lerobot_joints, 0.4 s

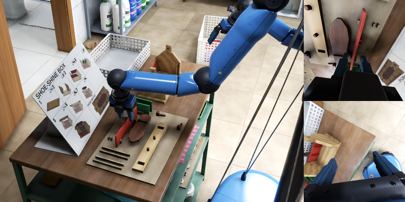R joints -5 -18 134 0 -91 -136, 398 -186 201, 42 4 -91, -56 -78 -29, 94. L joints 29 21 73 15 -98 75, 513 391 97, 5 -26 -96, 98 21 0, 34. Torso joints 831. Base. Camera -273 1386 1152, 44 -66 -61, -83 -56 1
{"right_j1.pos": -5.2, "right_j2.pos": -18.1, "right_j3.pos": 133.8, "right_j4.pos": 0.2, "right_j5.pos": -90.8, "right_j6.pos": -136.1, "right_grip.pos": 100, "left_j1.pos": 28.9, "left_j2.pos": 20.5, "left_j3.pos": 73.2, "left_j4.pos": 14.6, "left_j5.pos": -98.1, "left_j6.pos": 74.8, "left_grip.pos": 36, "t1.pos": 831.4, "forward.pos": 0.0, "left.pos": 0.0, "turn_left.pos": 0.0}

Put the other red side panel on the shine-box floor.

{"right_j1.pos": -5.2, "right_j2.pos": -18.1, "right_j3.pos": 133.8, "right_j4.pos": 0.2, "right_j5.pos": -90.8, "right_j6.pos": -136.1, "right_grip.pos": 100, "left_j1.pos": 28.9, "left_j2.pos": 21.2, "left_j3.pos": 66.5, "left_j4.pos": 14.5, "left_j5.pos": -92.3, "left_j6.pos": 73.3, "left_grip.pos": 36, "t1.pos": 831.4, "forward.pos": 0.1, "left.pos": 0.0, "turn_left.pos": 0.0}
